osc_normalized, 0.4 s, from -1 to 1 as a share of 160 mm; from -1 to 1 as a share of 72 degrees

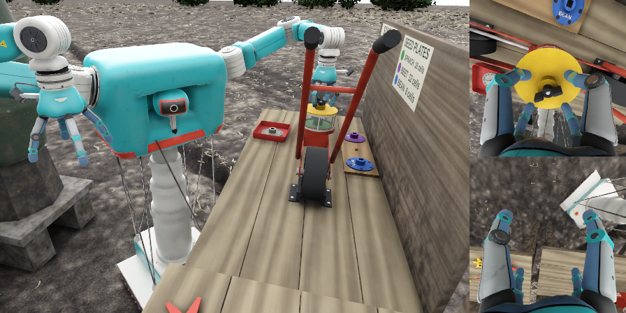R 318 -347 1017, 1 0 -100, 0 100 0, 126, tips 0 -73 123, 72 0 123, 0 72 123, -72 0 123. L 340 468 964, 0 -1 -100, 98 18 0, 69, tips 0 41 123, 41 0 123, 0 -42 123, -42 0 123. Base. Camera 965 -440 1302, -68 56 -47, 63 78 1

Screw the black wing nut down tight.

[0.000, 0.000, 0.000, 0.000, 0.000, 0.000, -1.00, 0.000, 0.000, 0.000, 0.000, 0.000, 0.000, 0.000, 0.000, 0.000, 0.000, 0.000, 0.000, 0.000, 0.000, 0.000, 0.000, 0.000, 0.000, 0.49, 0.000, -0.102, 0.001, -0.096, 0.000, 0.001, 0.000, 0.101, 0.001, 0.094, 0.000, 0.001, 0.000, 0.000, 0.000]
